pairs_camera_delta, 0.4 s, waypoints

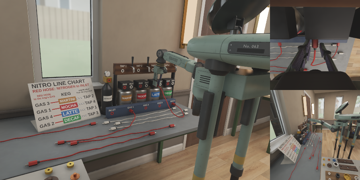R 180 -53 1435, -12 92 37, 87 -9 49, 30. Base. Camera 1271, 5 -97 -25

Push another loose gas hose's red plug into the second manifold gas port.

position x=+30 y=-12 z=-61 rotation rx=-0.4 ry=+2.0 rz=+0.1 grip=-1
